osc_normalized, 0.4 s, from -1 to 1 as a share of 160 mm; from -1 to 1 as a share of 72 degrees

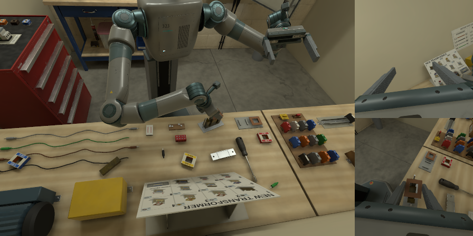R 523 79 112, -4 61 -79, 100 6 0, 56. L 595 259 445, 88 -46 -7, -46 -86 -22, 128. Base. Camera 900 -340 775, -51 27 -82, 38 92 6

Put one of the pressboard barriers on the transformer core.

[-0.010, -0.003, -0.215, 0.000, 0.000, 0.000, 0.18, 0.000, 0.000, 0.000, 0.000, 0.000, 0.000, -1.00, 0.000, 0.000, 0.000]
